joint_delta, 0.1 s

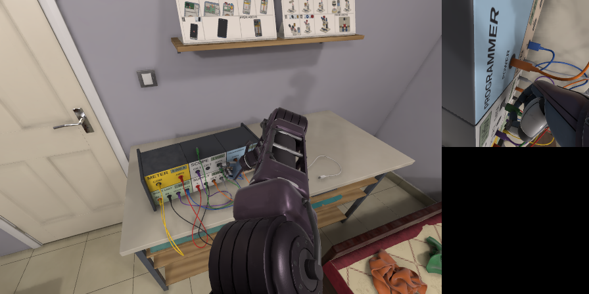R joints 136 87 147 66 -133 -50 34, 309 -573 936, 94 34 -8, -5 -9 -99, 0, tips 15 30 91, 16 45 92, 5 38 52, -8 36 47, -19 35 43. Torso joints 769. Base. Head -66 39. Camera 83 -82 1501, 31 -71 -63, -92 -40 0

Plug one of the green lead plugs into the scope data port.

R497490496506502509518500t503520487i504482486m500500500r500500500l500500500 B500500500
